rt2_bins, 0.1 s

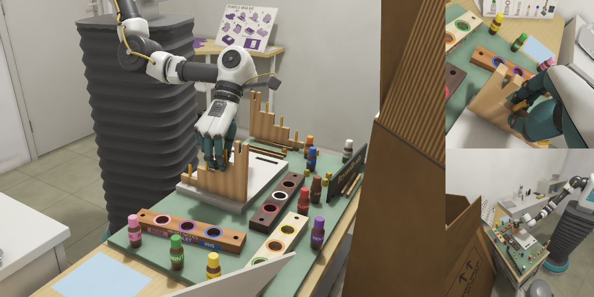R 437 -517 116, 5 -1 -100, -24 -97 0, 6, tips 16 36 124, 23 57 126, 6 57 125, -10 43 56, -22 42 51. Base. Camera 658 -1231 513, -27 86 -43, 96 29 0

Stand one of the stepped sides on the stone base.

0 128 128 129 128 128 128 255 128 128 128 128 128 128 128 128 128 128 128 128 128 128 128 128 128 128
